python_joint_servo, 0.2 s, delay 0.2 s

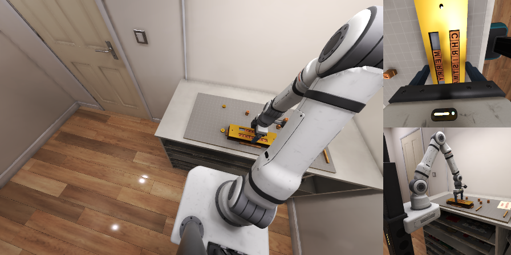R joints 13 27 130 0 22 76, 444 -88 918, 1 0 -100, -100 -1 -1, 90. Torso joints 557. Base. Camera -9 168 1574, 52 14 -84, 26 -97 0
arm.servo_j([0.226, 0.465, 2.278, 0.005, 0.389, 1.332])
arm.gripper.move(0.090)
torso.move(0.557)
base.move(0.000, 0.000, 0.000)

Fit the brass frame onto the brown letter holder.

arm.servo_j([0.227, 0.482, 2.280, 0.005, 0.368, 1.331])
arm.gripper.move(0.080)
